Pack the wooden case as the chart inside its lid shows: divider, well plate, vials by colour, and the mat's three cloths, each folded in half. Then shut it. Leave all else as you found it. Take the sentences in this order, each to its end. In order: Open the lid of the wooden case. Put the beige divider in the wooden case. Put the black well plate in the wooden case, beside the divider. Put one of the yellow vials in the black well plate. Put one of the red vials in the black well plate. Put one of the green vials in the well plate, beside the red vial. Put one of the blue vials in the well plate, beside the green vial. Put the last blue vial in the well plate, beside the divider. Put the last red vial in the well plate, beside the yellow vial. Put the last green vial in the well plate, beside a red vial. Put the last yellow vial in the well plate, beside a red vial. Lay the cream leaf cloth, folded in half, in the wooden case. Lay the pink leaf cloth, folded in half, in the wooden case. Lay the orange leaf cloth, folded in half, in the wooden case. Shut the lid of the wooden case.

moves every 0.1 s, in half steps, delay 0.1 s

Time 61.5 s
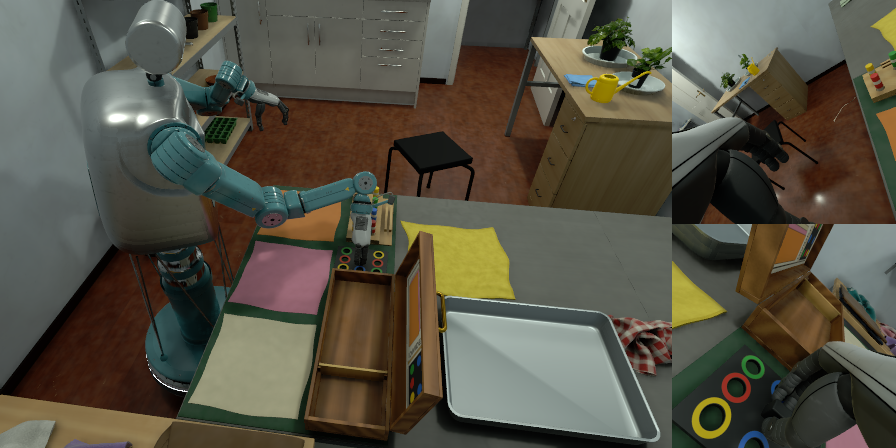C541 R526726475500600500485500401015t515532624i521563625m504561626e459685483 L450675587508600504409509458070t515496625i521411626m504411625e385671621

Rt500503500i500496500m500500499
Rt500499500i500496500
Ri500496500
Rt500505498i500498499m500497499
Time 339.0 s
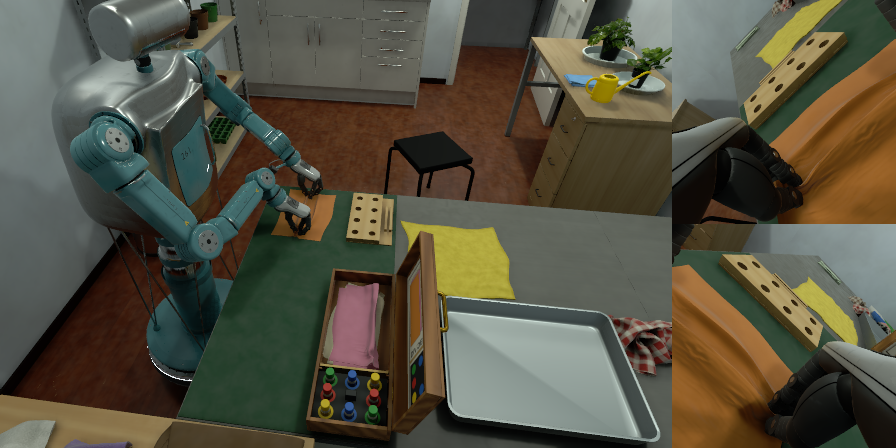C541 R476729508501600500599499488000t513534624i521546624m504549625e420684444 L482729555500600500401500512001t514463625i522450626m504445623e412676616

R500494498t504519494i498488495 L502492502t503478492i498515493m500501499
R502488498t504518494 L502486500t503479493m500501500
R500482500i499489495 L500482498t503480493i498515494
R500480502 L500480498t504481493
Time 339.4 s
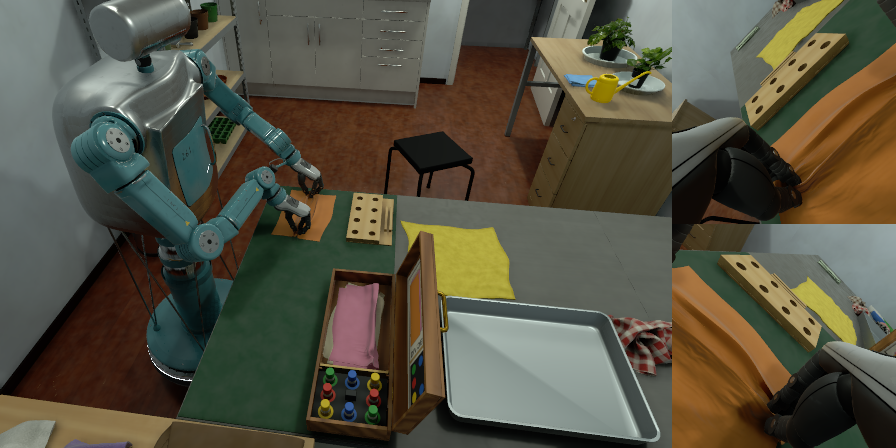C541 R476727508500600499599500487000t513534624i522546624m505549626e420683444 L482727555500600500401500512001t513462624i520448626m504444623e412676616

R500480502 L500480500
R500480500t503517495 L502480500t503485494i493512495
R502480500i498490496 L502480500t504486495
R502480500 L502480500
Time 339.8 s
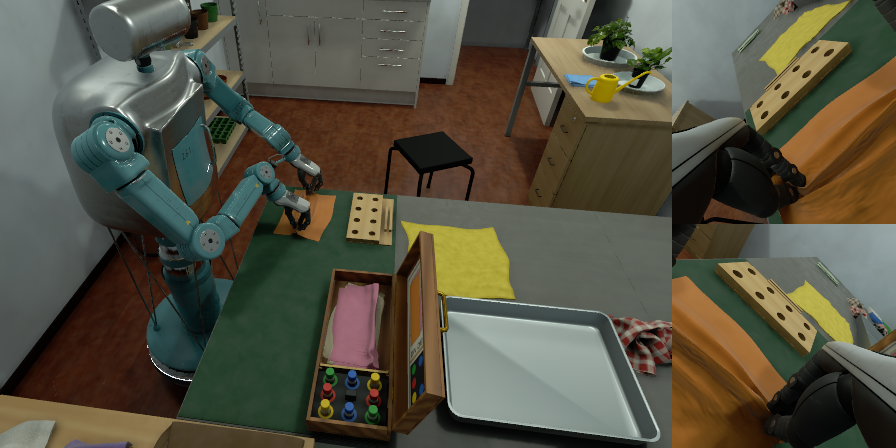C541 R476723508500600500599499488000t513533624i522546624m505549626e421683444 L482723555501600500401501512000t512458623i526452625m504444624e413675617

R502480500i497491496 L502480500
R502480500 L502480502
R502480500i495492496 L502480502
R502480500i497490496 L502480500
